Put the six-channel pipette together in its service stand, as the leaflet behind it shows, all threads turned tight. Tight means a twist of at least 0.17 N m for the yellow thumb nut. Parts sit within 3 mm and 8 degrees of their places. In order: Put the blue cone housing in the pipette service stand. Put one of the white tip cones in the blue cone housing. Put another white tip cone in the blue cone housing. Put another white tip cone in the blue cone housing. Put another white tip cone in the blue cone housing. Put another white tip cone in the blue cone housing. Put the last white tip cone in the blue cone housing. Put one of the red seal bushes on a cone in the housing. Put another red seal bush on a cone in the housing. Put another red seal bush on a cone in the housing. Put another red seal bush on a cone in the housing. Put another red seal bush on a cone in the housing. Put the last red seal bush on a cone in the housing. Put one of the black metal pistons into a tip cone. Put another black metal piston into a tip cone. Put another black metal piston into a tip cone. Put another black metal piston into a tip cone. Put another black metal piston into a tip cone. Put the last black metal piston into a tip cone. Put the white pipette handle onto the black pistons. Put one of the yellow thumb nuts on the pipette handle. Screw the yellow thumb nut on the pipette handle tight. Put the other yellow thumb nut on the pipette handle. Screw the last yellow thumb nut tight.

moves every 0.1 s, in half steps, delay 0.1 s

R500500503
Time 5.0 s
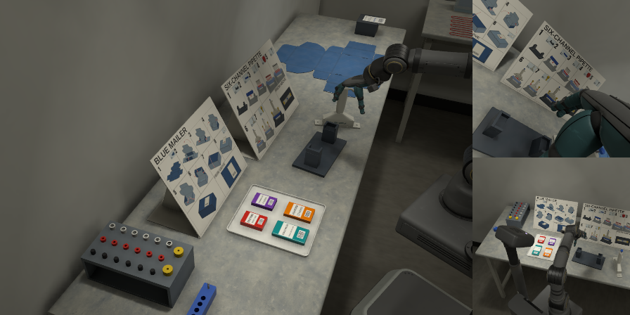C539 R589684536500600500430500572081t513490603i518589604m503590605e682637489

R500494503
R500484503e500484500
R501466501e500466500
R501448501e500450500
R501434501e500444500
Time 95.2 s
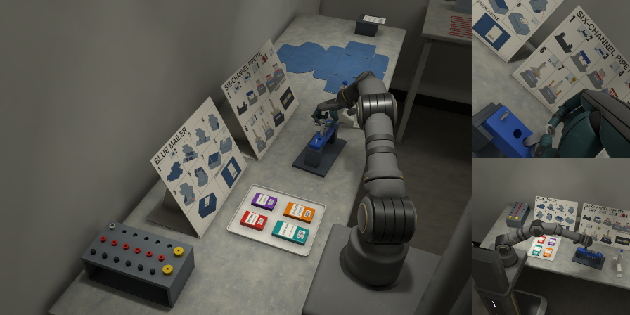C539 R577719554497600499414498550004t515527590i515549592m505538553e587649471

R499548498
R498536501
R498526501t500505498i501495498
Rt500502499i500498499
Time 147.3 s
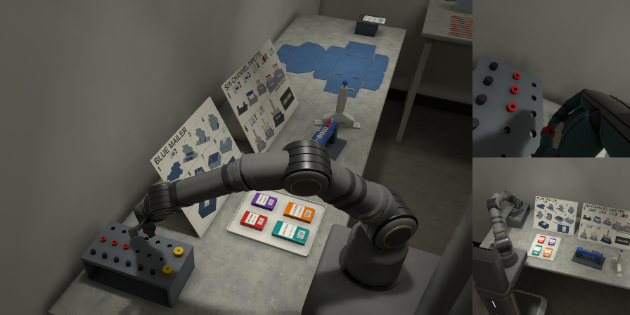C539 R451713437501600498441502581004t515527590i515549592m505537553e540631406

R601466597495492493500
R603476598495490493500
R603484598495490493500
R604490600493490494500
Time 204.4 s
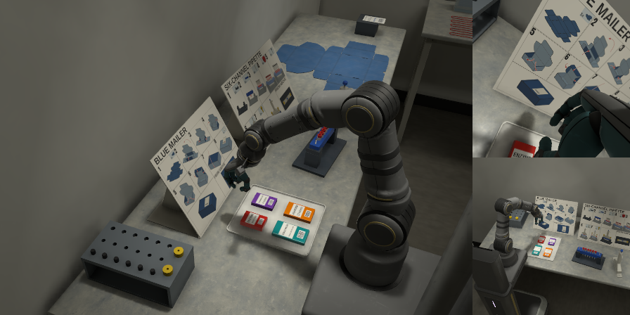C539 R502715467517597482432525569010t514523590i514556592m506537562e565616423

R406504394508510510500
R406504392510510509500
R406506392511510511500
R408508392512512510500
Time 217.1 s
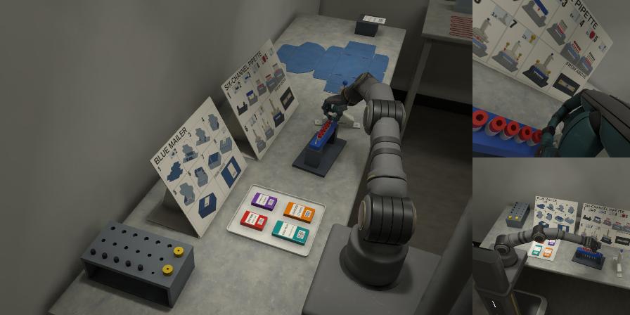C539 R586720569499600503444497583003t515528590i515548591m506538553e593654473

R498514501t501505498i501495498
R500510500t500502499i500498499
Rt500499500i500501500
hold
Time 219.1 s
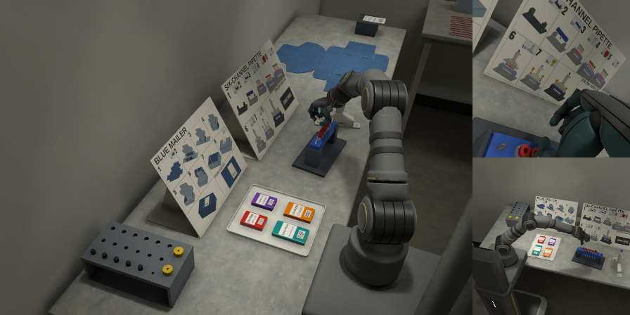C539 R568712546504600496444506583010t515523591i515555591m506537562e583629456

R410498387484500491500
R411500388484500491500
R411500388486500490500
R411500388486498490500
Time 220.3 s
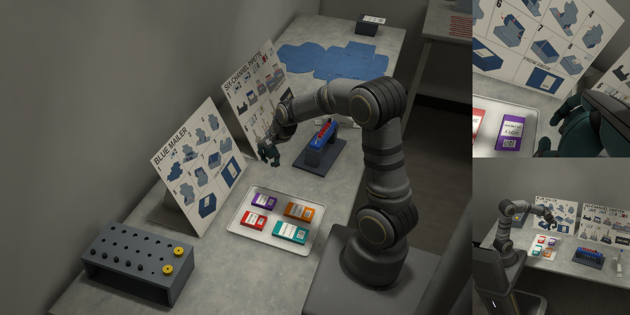C539 R527712493516596478446527579010t515523591i515555591m506537562e570616429

R401506396501500502500
R400506399503500503500
R400506399506500504500
R398508400507500506500
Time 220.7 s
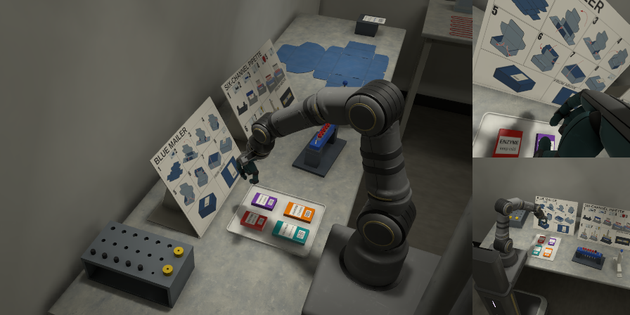C539 R509713474516596478446527580010t515523591i515555591m506537562e567616423

R398508400507500508500
R396508400509502507500
R396510400510502509500
R395510403512500508500
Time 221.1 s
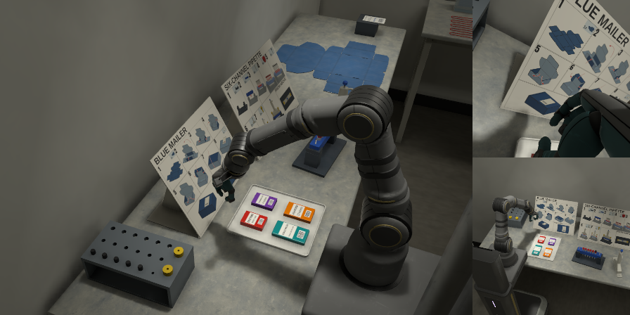C539 R492714458512598483445521581010t515523591i515555591m506537562e560617418

R395512403512500510500
R395512403512500510500
R395512403512500510500
R395512405512500510500
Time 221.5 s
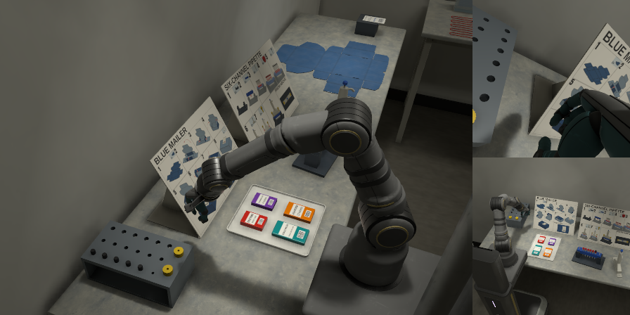C539 R475716442508599490444513582010t515523591i515555591m506537562e550622412

R395514405512500510500
R398516406512500508500
R401520409510500509500
R413524417507500508500
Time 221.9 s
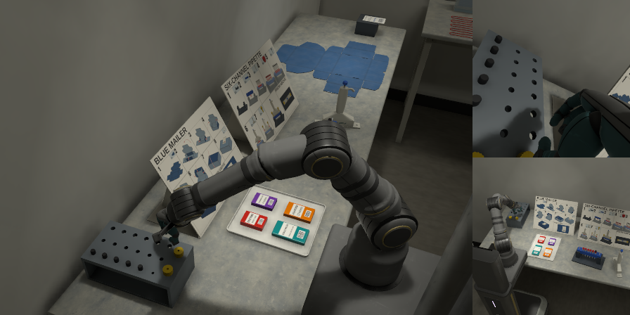C539 R458719427503600497444504583010t515523591i515555591m506537562e540631403

R430530433
R449530451503500503500
R470522473
hold
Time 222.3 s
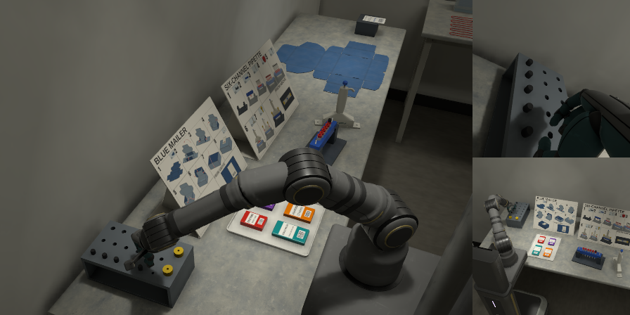C539 R447723416501600500444500583010t515523591i515555591m506537562e533640399

hold
hold
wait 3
R502498506
hold
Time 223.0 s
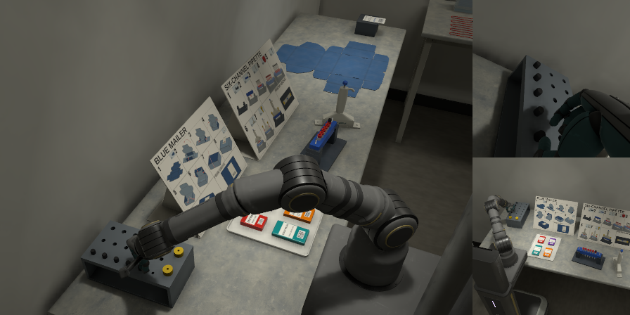C539 R446724415500600500444500583010t515523591i515555591m506537562e532641398

hold
hold
hold
R501504502
R500510500
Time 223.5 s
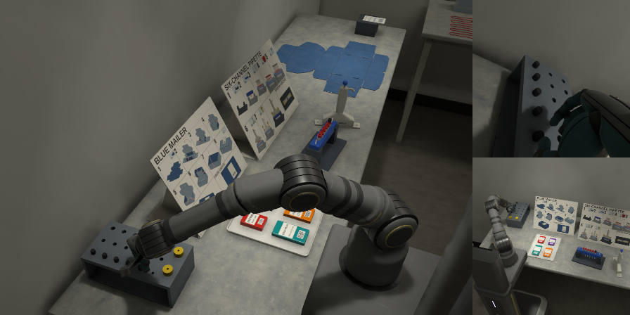C539 R446724415500600500444500583010t515523591i515555591m506537562e532641398

R500518500
R500524500
R501522502
R501518502t500503500i500498500
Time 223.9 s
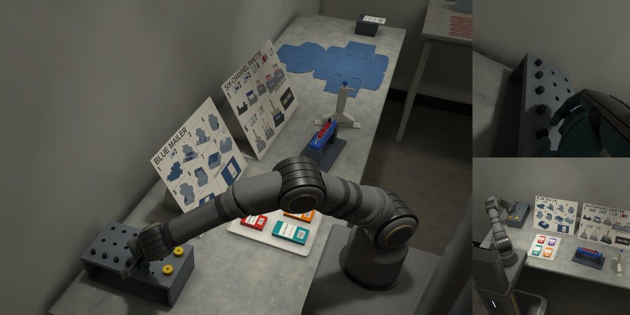C539 R446727415500600500444500583010t515523591i515555591m506537562e531642398

R501510502t500505500i500495500
hold
Ri501495500
Ri501495500
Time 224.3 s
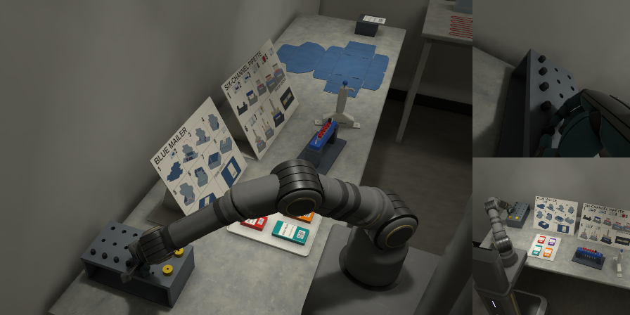C539 R446729415500600500444500583004t515527591i515551592m506537562e531643398

Rt500498500i500499500
Rt500501498i500498498m500500499
Rt501504497i501496497m500500497
Rt501506497
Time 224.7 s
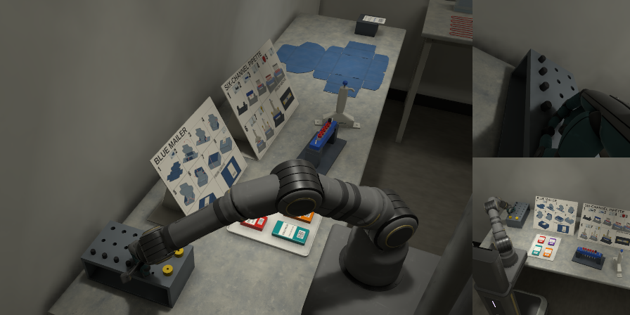C539 R446729415500600500444500583004t514527590i515549591m506537562e531643398

Rt501506498i501494498m500500497
Rt501506498m500500497
R501488502
R501468502i501494497m500500497
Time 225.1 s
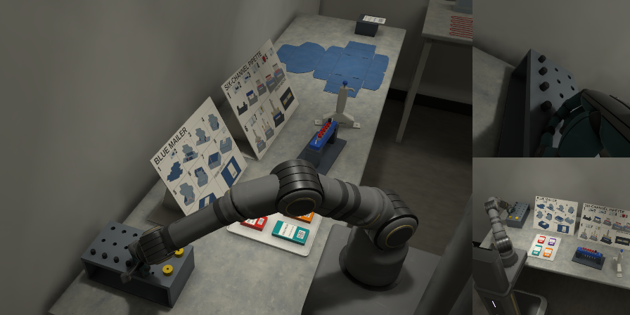C539 R446729415500600500444500583002t515528590i516548591m506537558e531643398

R501446502
R501430502m500500498
R511422513500498500500m500500498
R525418531497498499500
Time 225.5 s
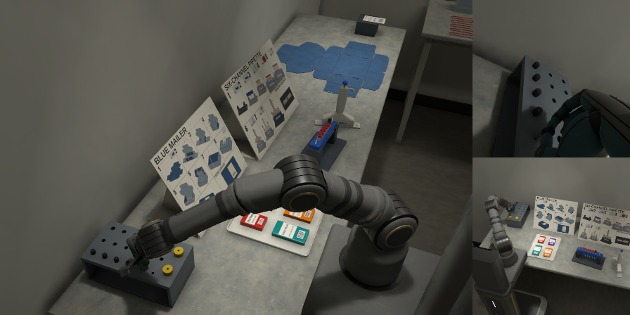C539 R446721415500600500444500583002t515528590i515548591m506537555e534638399

R545424558
R565438580497496497500m500501499
R577456597497496497500
R585472607494496496500
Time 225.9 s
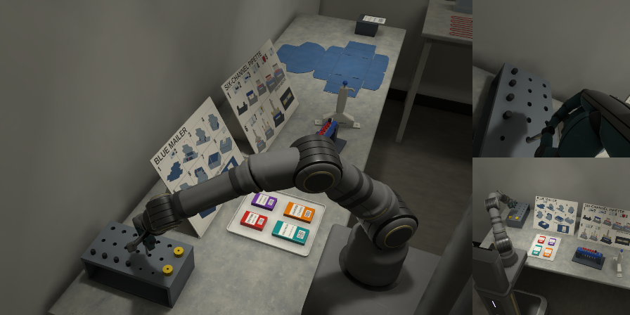C539 R453709424501600499442501582002t515528590i515548591m506537553e543628405

R589482610494496496500
R589488612493496494500
R589490612493496494500
R587490612493496494500
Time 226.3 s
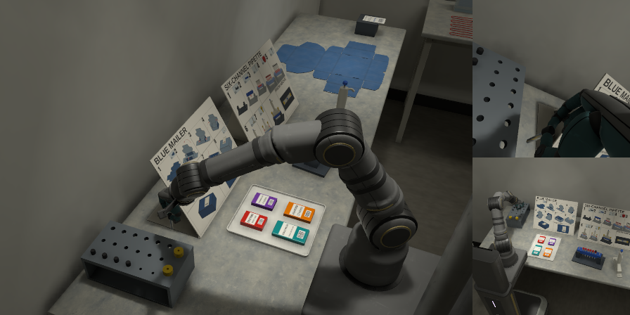C539 R467706442503600496440505580003t515528590i515548591m506538553e553621412

R587492612494498496500
R587492612494498496500
R587492612494496496500
R589492612496496495500
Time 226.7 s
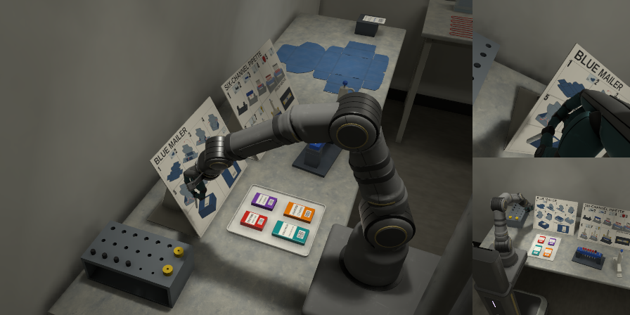C539 R481705460506600492439510579003t515528590i515548591m506538553e560617418

R589492612496496495500
R591492611
R591492611497496497500
R591494609
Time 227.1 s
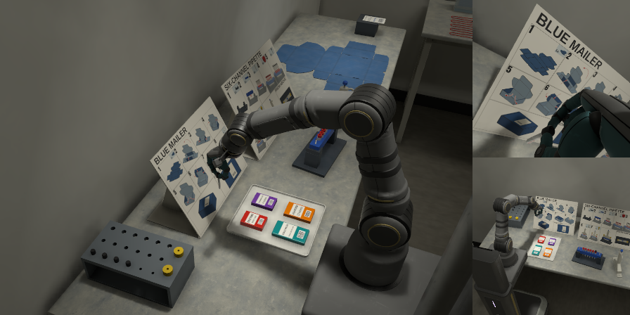C539 R496704478508599490438513577003t515528590i515548591m506538553e566616424

R591494609499496498500
R591494609502496499500
R592494608503496501500
R594496608503496501500
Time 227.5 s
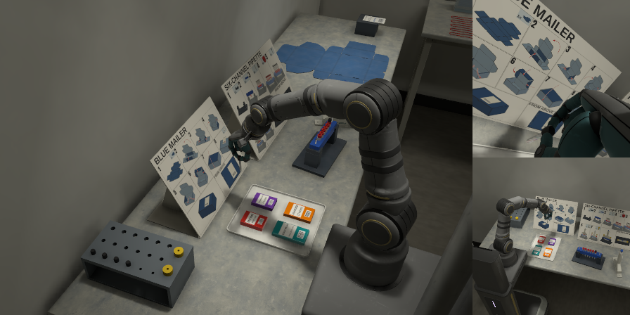C539 R510703496509599489437514576003t515528590i515548591m506538553e569617429

R595496605503494501500
R595496605505494502500
R597498602
R598498602506496504500
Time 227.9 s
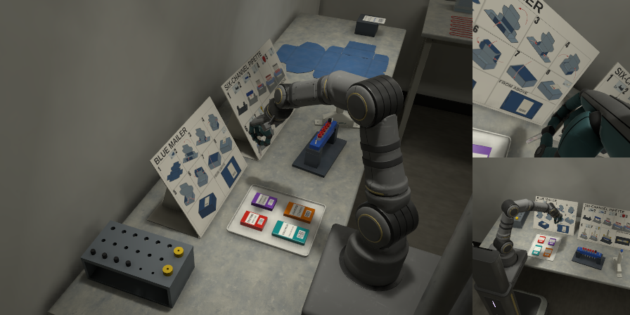C539 R525702513508599491434512575003t515528590i515548591m506538553e572619437

R600500599506496504500
R603500598507496506500
R605500595507496506500
R606502594508496505500
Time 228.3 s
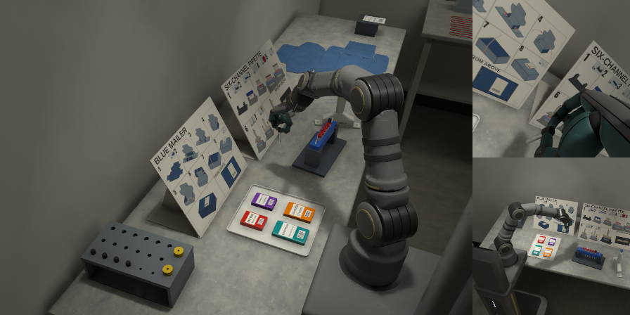C539 R542702529505600494433508573003t515528590i515548591m506538553e576623447

R608504592508496505500
R609506589508496505500
R611508589507496506500
R612508588507498506500
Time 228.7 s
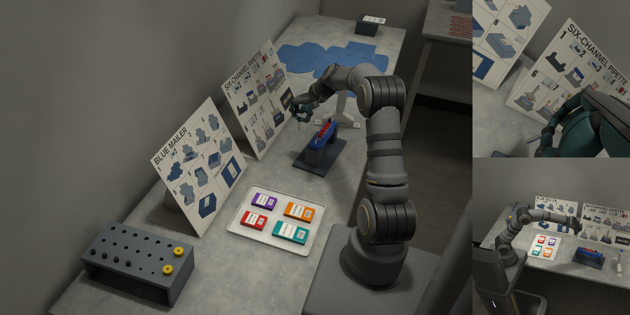C539 R559703545502600498431503572003t515528590i515548591m506538553e583630457

R609512585507498506500
R601516581506496504500
R589524571
R571532558
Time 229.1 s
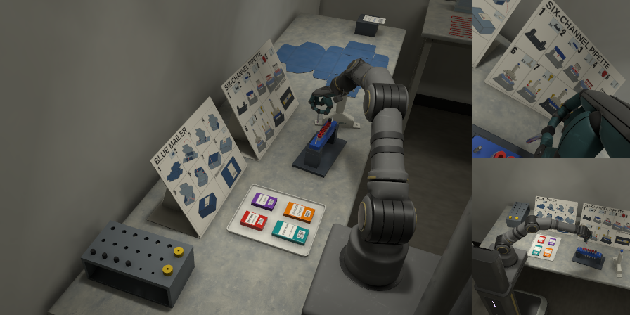C539 R576705559499600501429499571003t515528590i515548591m506538553e591643467

R550532541503498501500
hold
hold
hold
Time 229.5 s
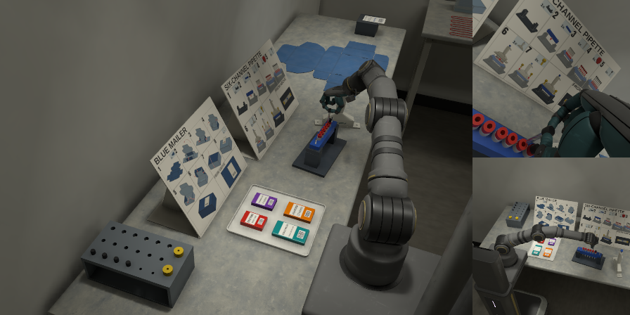C539 R584710565498600502428497570003t515528590i515548591m506538553e594652472

hold
R498500501
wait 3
R497504499
R497508497501500502500
R497510497
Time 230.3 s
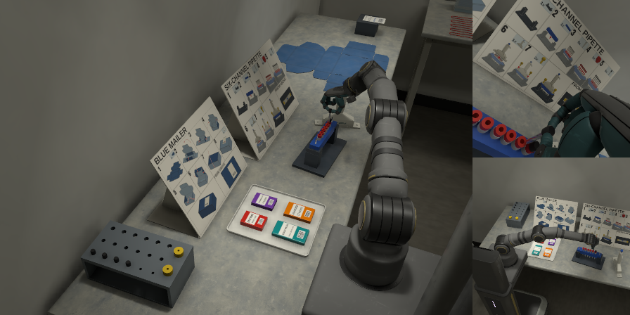C539 R584710566498600502428497570003t515528590i515548591m506538553e594653472

R497510497
R497510499
R497510499
R497512499
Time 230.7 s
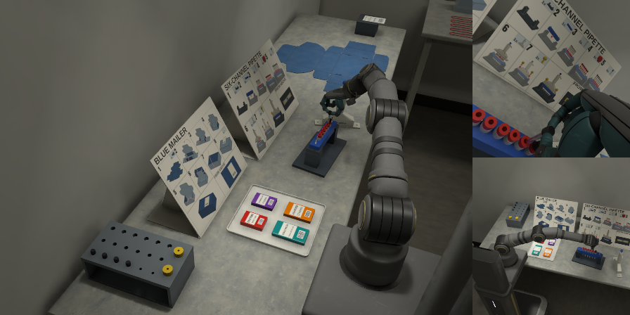C539 R584712565497600502428496570003t515528590i515548591m506538553e594653472

R497514499
R498514501
R498514501
R500514500
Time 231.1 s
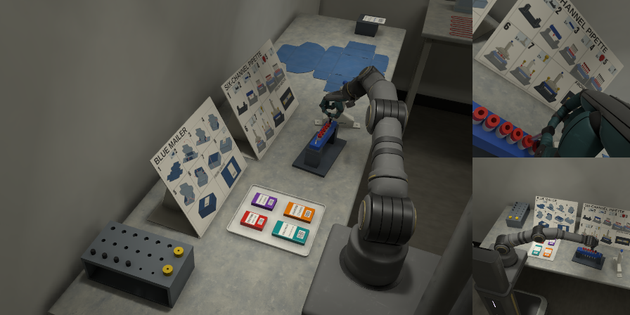C539 R584714565497600502428496570003t515528590i515548591m506538553e595653472

R499514498
R499514498
R497514499
R498514501
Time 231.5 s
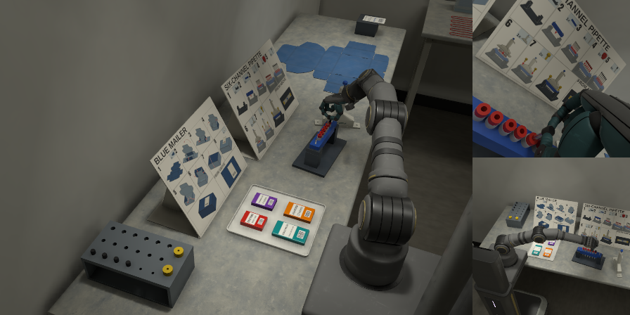C539 R584717565497600502428496570003t515528590i515548591m506538553e595654472

R498514501
R500514500
R500516500
R500516500
